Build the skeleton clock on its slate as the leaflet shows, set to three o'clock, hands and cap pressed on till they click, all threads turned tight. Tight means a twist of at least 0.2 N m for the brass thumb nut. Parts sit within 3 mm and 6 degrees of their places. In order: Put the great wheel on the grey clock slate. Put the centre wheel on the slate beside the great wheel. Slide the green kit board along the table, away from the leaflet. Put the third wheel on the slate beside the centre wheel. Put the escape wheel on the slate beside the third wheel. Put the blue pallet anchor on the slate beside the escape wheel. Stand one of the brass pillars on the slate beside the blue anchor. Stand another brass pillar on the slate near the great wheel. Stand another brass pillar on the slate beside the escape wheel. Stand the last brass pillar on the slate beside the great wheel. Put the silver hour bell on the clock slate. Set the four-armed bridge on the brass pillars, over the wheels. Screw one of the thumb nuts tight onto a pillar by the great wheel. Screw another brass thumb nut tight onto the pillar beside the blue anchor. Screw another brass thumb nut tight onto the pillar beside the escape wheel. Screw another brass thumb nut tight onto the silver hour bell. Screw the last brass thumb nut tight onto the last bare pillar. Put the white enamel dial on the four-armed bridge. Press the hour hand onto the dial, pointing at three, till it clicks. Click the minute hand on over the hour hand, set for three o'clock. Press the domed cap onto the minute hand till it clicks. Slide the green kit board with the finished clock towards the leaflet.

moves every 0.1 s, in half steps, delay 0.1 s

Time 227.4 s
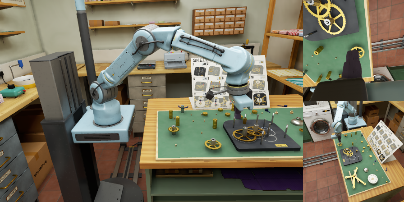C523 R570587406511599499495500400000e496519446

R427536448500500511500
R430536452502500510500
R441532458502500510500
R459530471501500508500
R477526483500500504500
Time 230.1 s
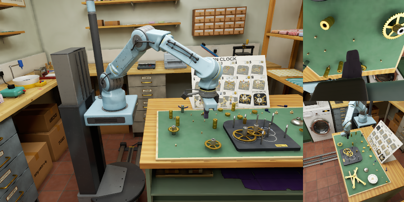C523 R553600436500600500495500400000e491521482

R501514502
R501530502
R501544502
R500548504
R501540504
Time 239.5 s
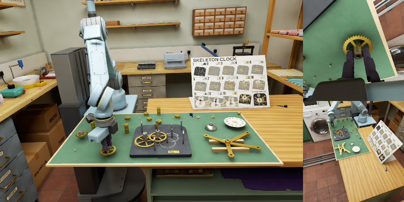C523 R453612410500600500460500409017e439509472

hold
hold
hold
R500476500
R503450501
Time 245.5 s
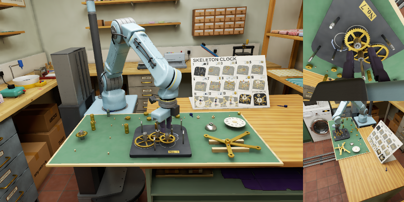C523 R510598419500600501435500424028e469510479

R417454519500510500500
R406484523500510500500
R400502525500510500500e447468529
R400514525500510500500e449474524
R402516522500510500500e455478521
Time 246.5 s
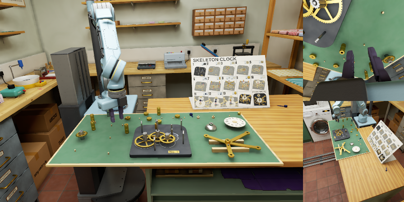C523 R461593430500600500422500438028e445494494

R400518525500512500500
R400518525500512500500
R404520523500510500500
R412526521500508500500
R424528518501508502500
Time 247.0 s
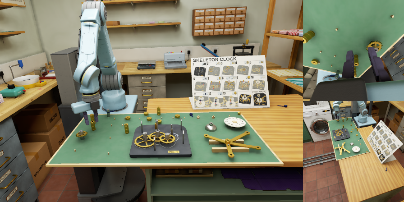C523 R433598436500600500416500446028e435492496

R447530514501508502500
R471526507
R488516502500502500500
hold
R500500500
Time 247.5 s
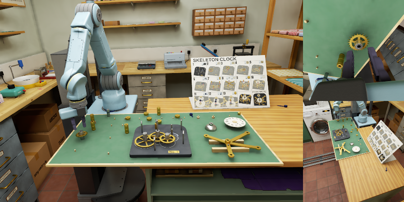C523 R420605439500600500413500451028e430494493

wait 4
R501500497
hold
R500500500
hold
hold
R499510498
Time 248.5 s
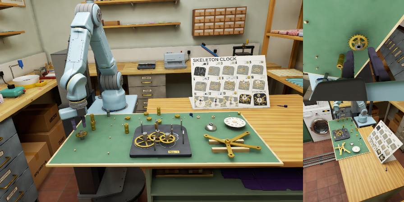C523 R420605438500600500413500451028e430494493

R499520498
R499526498
R500524500
R498516501
R497510499
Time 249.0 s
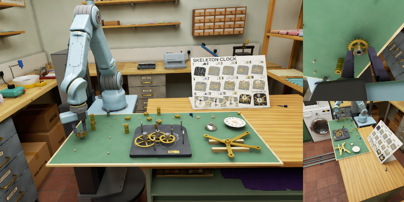C523 R420610438500600500413500451028e429496489

hold
hold
R500500500500500500472
hold
hold
hold
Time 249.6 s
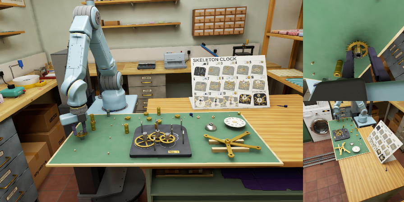C523 R420612438500600500413500451028e429497488

hold
hold
hold
hold
hold
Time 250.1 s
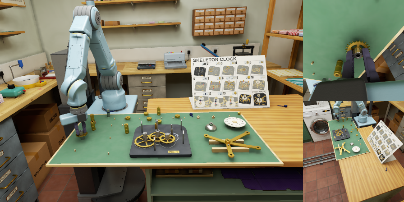C523 R420612438500600500413500451017e429497488

hold
R500478500
R504452500
R520430497
R540422493500502500500
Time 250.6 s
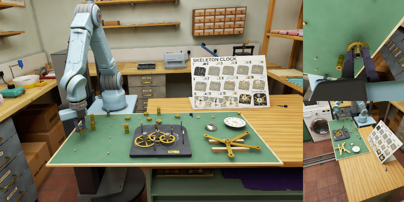C523 R421605438500600500413500451017e430495492

R565428490
R581446489500502500500e525488527
R595462485
R601472485500502500500
R605478484500504500500
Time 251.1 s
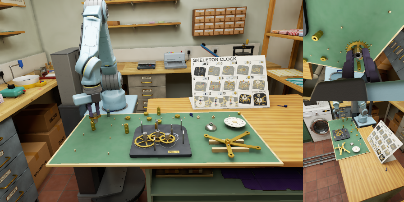C523 R441589435500600500412500452017e437490501

R601482485
R601482485
R601482485500502500500
R603482484500504500500
R601482485
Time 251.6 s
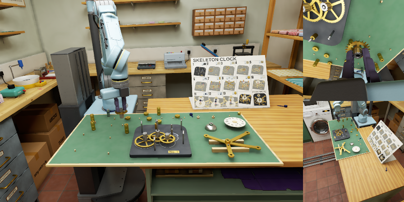C523 R470584432499600500411499455017e447492499

R603482484499502498500
R601482483
R603484484500502500500e539522472
R601490485500504500500
R597508485
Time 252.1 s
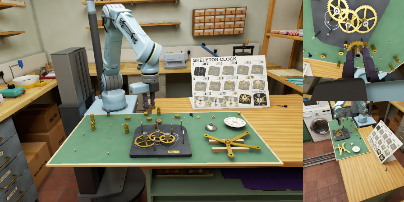C523 R499579428500600500410500457017e459496494

R593530486500502500500
R569554491500502500500
R541566495
R518558497499502498500
R508544499
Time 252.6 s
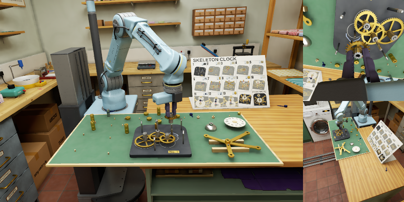C523 R517591426500600500409500458017e471506485

R500522500
hold
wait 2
R499500498
R500502500
R500506500
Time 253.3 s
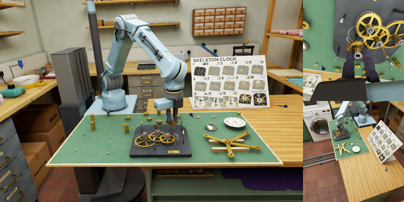C523 R518595426500600500409500459017e473508484

R500508500
R500510500
R500510500
R500512500
R500512500
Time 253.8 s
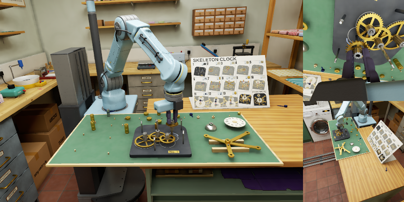C523 R518597426500600500409500459017e473509483

R498510501
R498510501
R500512500
R500512500
R500510500
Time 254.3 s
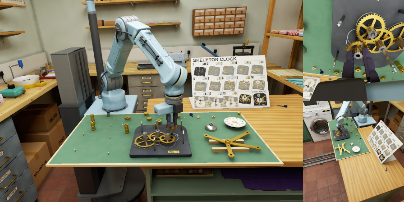C523 R518601426500600500409500459017e474510482

R500510500
R500510500
R500510500
R500510500
R500512500
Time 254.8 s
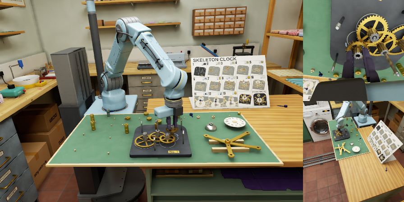C523 R518604426500600500409500459017e475511481

R500512500
R500510500
R500510500
R500508500500500500510
R500504500500500500507
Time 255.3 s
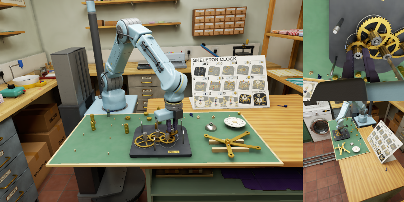C523 R518607426500600500409500459017e475512480

hold
hold
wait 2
R501498502
R503492501
R503474501
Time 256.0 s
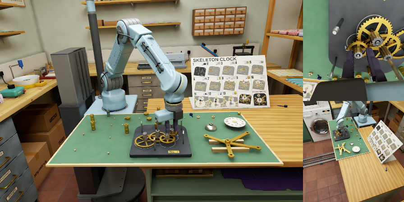C523 R518607426500600500409500459024e476512480

R498454501
R487434505500492500500
R475424512500482500500
R449432524500474500500
R425450535500470500500
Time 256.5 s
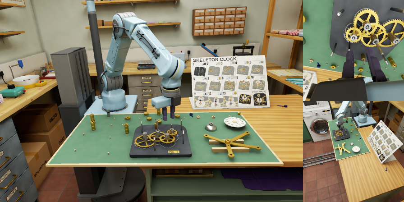C523 R514591428500600500413500451024e471506485

R413478541502468499500
R409498543502466499500
R407510544500466500500
R406514544500466500500
R407514544501468502500
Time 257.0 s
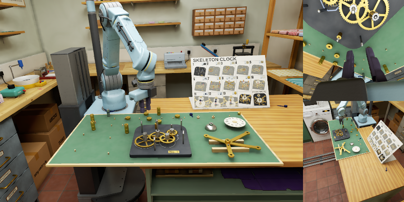C523 R489588439501600500432500426024e455494497

R406516544501466502500
R408514545500466500500
R406514544500468500500
R406514544500468500500
R407516544500466500500
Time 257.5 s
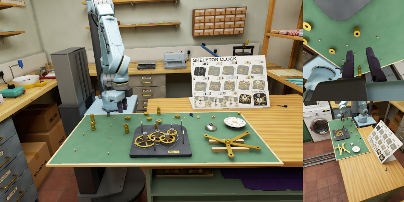C523 R463593450500600500458500409024e444488507

R407520544500466500500
R411522542500468500500
R420530537500470500500e469498508
R435536531500472500500
R458538520501478502500
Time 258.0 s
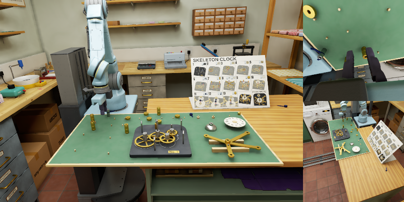C523 R439600461500600500487500401024e435486514

R478534510501486502500
R493520503
R498506501500498500500
R500500500
hold
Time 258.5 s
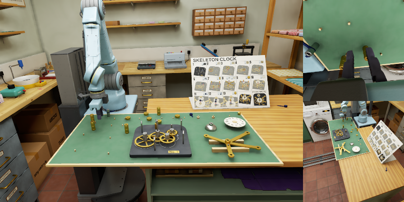C523 R435605463500600500497500400024e432487509

hold
hold
B500503500
B500515500
B500531500
B500544500
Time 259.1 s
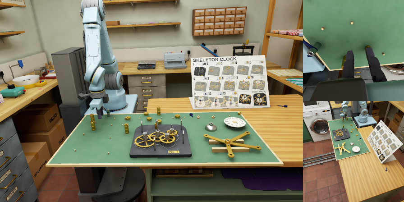C523 R435606467500600500497500400024e432487512

B500550500
B500550499
B500543499
B500531500
B500513500
